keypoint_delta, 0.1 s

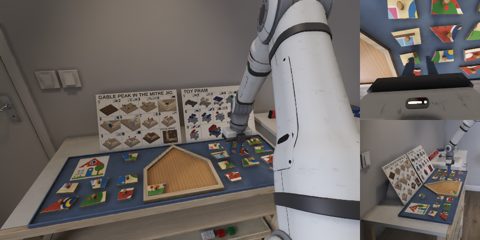R 236 477 600, 0 100 0, 98 0 19, 30. Camera 548, 0 47 89, 100 1 0

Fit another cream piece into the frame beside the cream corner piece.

R553500526502501502502500502
